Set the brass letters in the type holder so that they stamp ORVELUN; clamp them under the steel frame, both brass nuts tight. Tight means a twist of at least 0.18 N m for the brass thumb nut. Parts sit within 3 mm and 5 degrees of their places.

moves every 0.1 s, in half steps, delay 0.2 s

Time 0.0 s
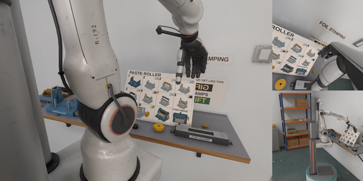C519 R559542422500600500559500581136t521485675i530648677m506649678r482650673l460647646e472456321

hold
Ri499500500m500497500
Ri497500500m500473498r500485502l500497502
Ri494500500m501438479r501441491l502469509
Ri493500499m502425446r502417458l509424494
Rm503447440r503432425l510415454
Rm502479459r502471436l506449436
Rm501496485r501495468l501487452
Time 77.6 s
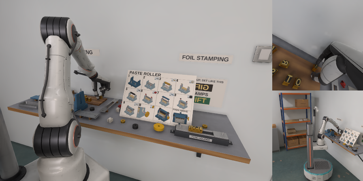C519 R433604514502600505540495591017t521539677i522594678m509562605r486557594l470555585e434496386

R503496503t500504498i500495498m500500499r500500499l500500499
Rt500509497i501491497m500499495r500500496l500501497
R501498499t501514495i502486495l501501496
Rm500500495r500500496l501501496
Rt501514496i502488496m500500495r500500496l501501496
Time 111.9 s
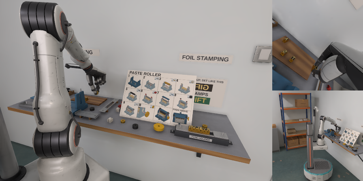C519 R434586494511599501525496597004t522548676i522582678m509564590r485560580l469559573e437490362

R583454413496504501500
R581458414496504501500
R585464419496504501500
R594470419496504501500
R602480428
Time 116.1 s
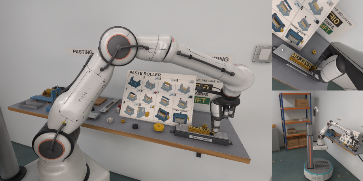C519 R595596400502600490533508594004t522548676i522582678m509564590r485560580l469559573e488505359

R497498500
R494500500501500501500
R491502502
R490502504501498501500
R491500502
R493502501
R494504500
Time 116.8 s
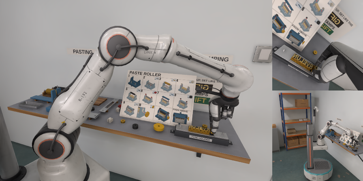C519 R594597401501600491532508594004t522548676i522582678m509564590r485560580l469559573e488505359

R497506500
R497506500497500497500
R497504503
R498500507500500494500
R497500503506500492500
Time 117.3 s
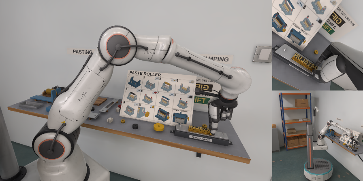C519 R593599401502599490532509594004t522548676i522582678m509564590r485560580l469559573e488505359

R492500497512500487500
R492502494518500487500
R493502493516500491500
R498502494
R497502497503500500500
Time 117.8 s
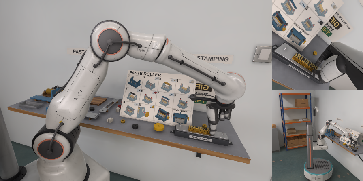C519 R593600401511599500533497594004t522548676i523582678m509564590r485560580l469559573e483502357

R499502499
hold
R497498500
hold
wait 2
Ri502488496r500501499
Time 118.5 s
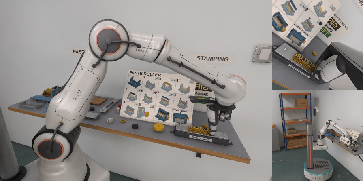C519 R593600401511599502533495594004t522548676i522582678m509564590r485560580l469559573e483502356

Rt501507498i501494498
Rt500499500i500501500r500499500
Rr500499500
Rt500498500i500501500
Rt500498500i500501500
Rt500496500i499503500l499500500
Rt500490500i499510499m500501504r501498503l499499502
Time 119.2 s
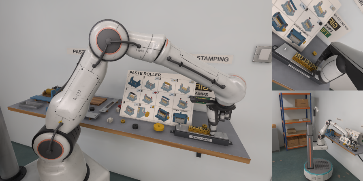C519 R593600401511599502533495594007t521546676i522585678m509564590r486559580l469559572e483502356

Rt500488500i499511500m500500507r501498509l500497507
Rt500494500m500496508l501498505
Rt500499500m499498509r499499505l502498507
Rm499501505r499500503l502499506
Rm500502505r499500503l501498504
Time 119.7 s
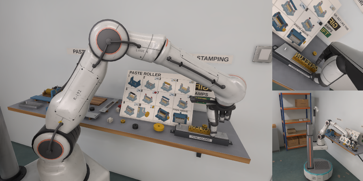C519 R593600401511599502533495594022t521535676i521597678m509561599r487557589l469556579e483502356

R499494499m500500503r500500503l500500502
R499490499m500500503r500500503l500500501
R499474499500502500500m500500502
R497456500500506500500
R499446501500516500500
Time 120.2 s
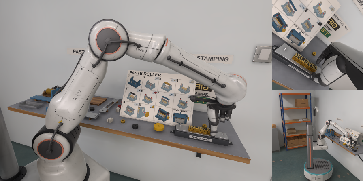C519 R593598400511599502533495594023t521536676i522597678m509562604r486557593l470555584e483501356

R499450501501532501500
R499462501501542501500
R499472501500548503500
R499480501500542503500
R499486501500530500500
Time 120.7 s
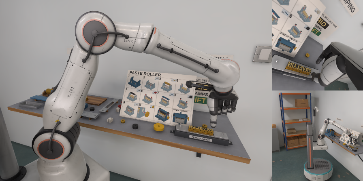C519 R593587401510600500556495582023t521536676i522597678m509562605r486557594l470555584e475497356

R497492500500516500500
hold
hold
hold
hold
hold
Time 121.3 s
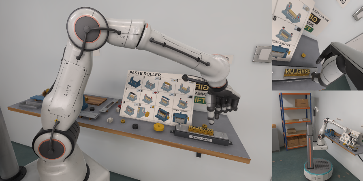C519 R593585401508600498571495570023t521536676i522597678m509562605r486557594l470555584e469495357

Rt500494502i499508502
Rt500478504i499525503
Rt500466502i499541500
Rt501464498i501539496
Rt500470495i501524495
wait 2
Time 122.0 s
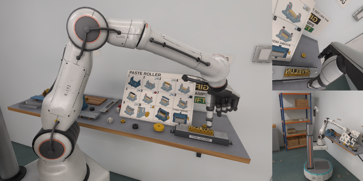C519 R593585401508600498571495570077t521502679i521639679m509562605r486557594l470555584e469495357

hold
hold
R487496506499502499500t500507502i500498501
R472492511499504499500t500513502i500492501
R452490521500508500500t500516501i500488501
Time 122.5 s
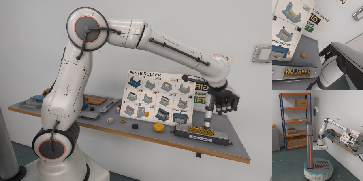C519 R592585401508600498572496569097t521486675i521646677m509562605r486557594l470555584e468495357

R435492529501512501500t500512500i500488500
R413490537500514500500t500509500i500489500
R401486542500516500500t500511500i500489500
R397486544501518501500t500512500i500488500
R394488546500518503500t500510500i500489500
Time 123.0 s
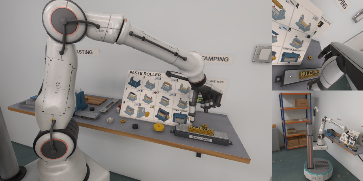C519 R576582408508600498578495562069t521505677i521628678m509562605r486557594l470555584e455491356

R395488548500518503500t500509499i500489495
R398488545500518503500t500509495i500488488
R398488545501518504500t500509488i501488480
R394488546501518504500t501509483i501493487
R394488546501520504500t500504490i501497492
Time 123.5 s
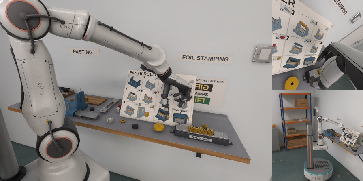C519 R544579421507600497589495546037t521524671i522604665m509562605r486557594l470555584e430490346

R394490546501524504500t501505490
R390490547501528504500t502506494i500500502
R388490546501532504500t502508494i500498502m500500497r500501497l501501498
R388490546502534506500t500500499i500501500m500499500r500500501l501500500
R385490546501536507500t499499503i501497497m500499500r500500499l501500500
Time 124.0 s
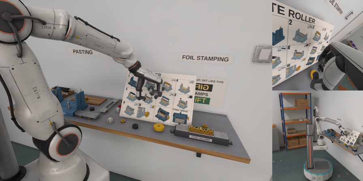C519 R518576433507600498596494526027t523534655i523601659m509562605r486557593l470555584e427491336

R385490546501536507500t500503501i502493495m500500496r500501496l500500497
R385486546501534507500t500499499i500500499m500500501r500500501l500500501
R387480544500530506500
R391474543500524506500r500500503
R397472544498518507500r500500501
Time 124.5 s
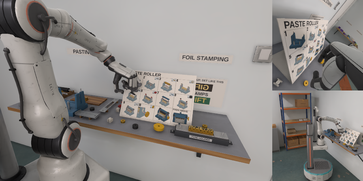C519 R484572445506600499599494490025t523534655i524599656m509561605r486557593l470555584e437490343

R403474544498514507500
R424490547500510506500
R439506552500508506500
R461530556500508506500
R480550558
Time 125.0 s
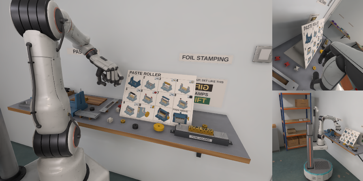C519 R462567456505600500597495478027t523533654i523600657m509561605r486557594l470555585e438489355

R491564562500504503500
R495568561500504503500
R499572562501504504500
R501568558503504503500
R501558550
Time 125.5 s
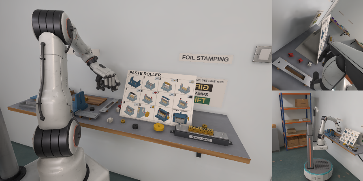C519 R457582473503600498596496473027t523533654i523600657m509561605r486557594l470555585e435493376

R501550540501502501500
R501542528501502501500
R500538518
R500536508
R501534501
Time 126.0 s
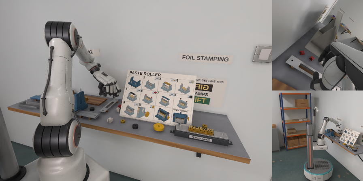C519 R456598485503600499595497470027t523533654i523600657m509561605r486557594l470555585e433500393

R501526499
R500518497
R500510497
hold
hold
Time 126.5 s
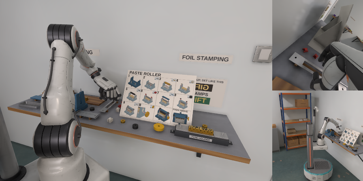C519 R456604485503600499595497470027t523533654i523600657m509561605r486557594l470555585e433501396

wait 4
R503498497
hold
hold
hold
R499506499
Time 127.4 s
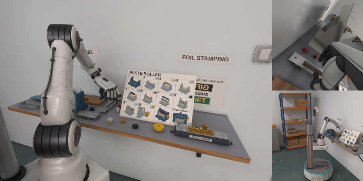C519 R457605485502600499595497470027t523533654i523600657m509561605r486557594l470555585e433501395

R499516499501500501500
R499524499
R499524499
R499518499
R500510497
R500504497
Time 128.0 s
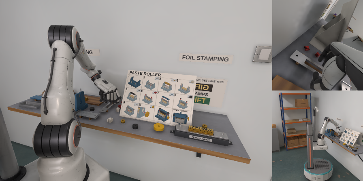C519 R456609485502600499595498470027t523533654i523600657m509561605r486557594l470555585e433502397

hold
hold
hold
Rt501508500i501494500
Rt501513500i501489500
Rt501513500i501488500
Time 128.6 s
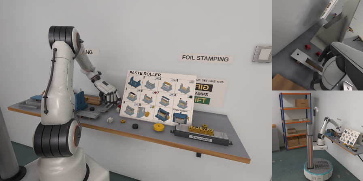C519 R456611485502600499595498470026t523533654i523600657m509561605r486557594l470555585e433502398

Rt500498499i500499499
Rt501504497i502493496m500500497r500500497l500500498
Rt501510494i502488493m500499495r500500496l501500496
Rt501514495i502486494r500500496
Rm500500495r500500496l501501496
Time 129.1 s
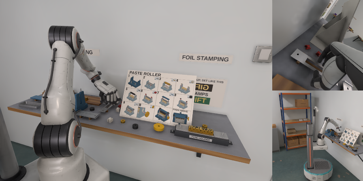C519 R456611485502600499595498470019t524538655i524594657m509561605r486557593l470555584e433502398

Rt502516495i503484494m500500495r500500496l501501496
Rm500500496r500500496
Rm500500496r500501496l500501497
Rt501516494m500500496r499501496l500501497
Rm500500496r499501496l500501497
